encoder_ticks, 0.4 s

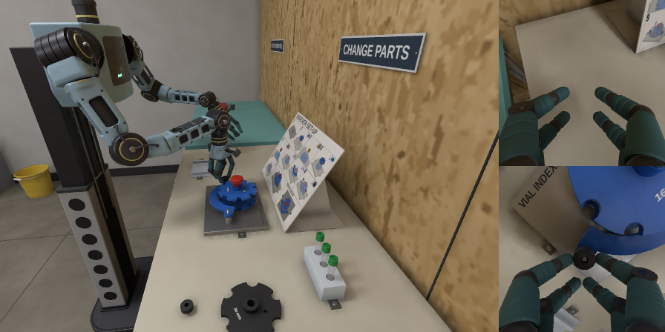R joints 18 11 -34 92 19 -101 166, 435 -108 918, 0 0 -100, -66 -75 0, 27, tips 18 -18 130, 19 24 131, -19 9 131, -19 -9 131. L joints 4 46 -23 105 -140 47 -85, 522 250 960, 60 -26 -76, -39 -92 0, 31, tips 19 24 131, 19 -23 131, -19 -24 131, -19 23 131. Torso joints 870. Base. Camera 436 -978 1378, 11 89 -44, 99 -13 -1
2257,2172,1659,3091,2266,901,3939,27,18,-18,130,19,24,131,-19,9,131,-19,-9,131,2091,2567,1782,3239,453,2588,1081,31,19,24,131,19,-23,131,-19,-24,131,-19,23,131,870,0,0,2048

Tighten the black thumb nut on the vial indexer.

2257,2172,1660,3091,2266,901,3939,34,18,-24,131,19,25,131,-19,24,131,-19,-24,131,2092,2567,1782,3238,453,2588,1081,31,19,23,131,19,-23,132,-19,-23,131,-19,23,131,870,0,0,2048
